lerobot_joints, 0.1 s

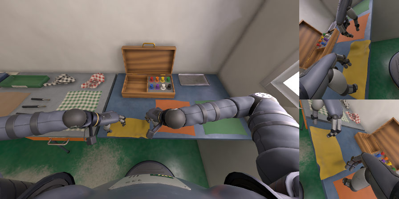R joints 70 35 -98 134 31 -72 69, 368 -16 72, 0 0 -100, 79 62 0, 27, tips 15 27 124, 25 68 126, 6 70 127, -10 41 63, -21 39 59. L joints 83 75 -114 139 51 -37 23, 347 181 66, 0 0 -100, -59 81 0, 56, tips 15 -11 124, 24 -82 125, 6 -83 125, -10 -40 65, -21 -39 59. Torso joints 686. Base. Head 0 52. Camera 126 0 591, 62 0 -78, 0 -100 0
{"right_j1.pos": 70.5, "right_j2.pos": 35.2, "right_j3.pos": -98.5, "right_j4.pos": 134.0, "right_j5.pos": 30.5, "right_j6.pos": -71.7, "right_j7.pos": 68.7, "right_grip.pos": 28, "right_thumb_x.pos": 15.2, "right_thumb_y.pos": 27.0, "right_thumb_z.pos": 124.3, "right_index_x.pos": 25.4, "right_index_y.pos": 68.2, "right_index_z.pos": 126.1, "right_middle_x.pos": 6.4, "right_middle_y.pos": 69.8, "right_middle_z.pos": 126.5, "right_ring_x.pos": -9.8, "right_ring_y.pos": 41.2, "right_ring_z.pos": 62.7, "right_little_x.pos": -21.1, "right_little_y.pos": 38.7, "right_little_z.pos": 58.9, "left_j1.pos": 83.0, "left_j2.pos": 74.7, "left_j3.pos": -113.7, "left_j4.pos": 138.5, "left_j5.pos": 50.9, "left_j6.pos": -36.8, "left_j7.pos": 22.9, "left_grip.pos": 59, "left_thumb_x.pos": 14.9, "left_thumb_y.pos": -11.3, "left_thumb_z.pos": 124.1, "left_index_x.pos": 23.8, "left_index_y.pos": -82.2, "left_index_z.pos": 125.0, "left_middle_x.pos": 6.4, "left_middle_y.pos": -82.8, "left_middle_z.pos": 125.1, "left_ring_x.pos": -9.7, "left_ring_y.pos": -40.5, "left_ring_z.pos": 65.4, "left_little_x.pos": -21.4, "left_little_y.pos": -38.9, "left_little_z.pos": 59.3, "t1.pos": 686.5, "forward.pos": 0.0, "left.pos": 0.0, "turn_left.pos": 0.0, "pan.pos": 0.0, "tilt.pos": 51.6}

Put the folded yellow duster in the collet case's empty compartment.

{"right_j1.pos": 73.9, "right_j2.pos": 41.6, "right_j3.pos": -99.4, "right_j4.pos": 133.9, "right_j5.pos": 35.0, "right_j6.pos": -64.0, "right_j7.pos": 62.5, "right_grip.pos": 33, "right_thumb_x.pos": 15.3, "right_thumb_y.pos": 23.3, "right_thumb_z.pos": 124.0, "right_index_x.pos": 24.7, "right_index_y.pos": 69.4, "right_index_z.pos": 126.0, "right_middle_x.pos": 6.1, "right_middle_y.pos": 70.2, "right_middle_z.pos": 125.3, "right_ring_x.pos": -9.8, "right_ring_y.pos": 41.1, "right_ring_z.pos": 64.5, "right_little_x.pos": -20.6, "right_little_y.pos": 38.8, "right_little_z.pos": 59.5, "left_j1.pos": 86.8, "left_j2.pos": 72.0, "left_j3.pos": -115.5, "left_j4.pos": 135.7, "left_j5.pos": 62.8, "left_j6.pos": -34.7, "left_j7.pos": 8.3, "left_grip.pos": 59, "left_thumb_x.pos": 14.6, "left_thumb_y.pos": -11.0, "left_thumb_z.pos": 123.9, "left_index_x.pos": 23.8, "left_index_y.pos": -82.7, "left_index_z.pos": 124.9, "left_middle_x.pos": 6.3, "left_middle_y.pos": -82.7, "left_middle_z.pos": 124.7, "left_ring_x.pos": -9.8, "left_ring_y.pos": -40.8, "left_ring_z.pos": 64.9, "left_little_x.pos": -20.8, "left_little_y.pos": -39.2, "left_little_z.pos": 58.8, "t1.pos": 687.0, "forward.pos": -0.2, "left.pos": 0.0, "turn_left.pos": 0.0, "pan.pos": -0.1, "tilt.pos": 51.6}
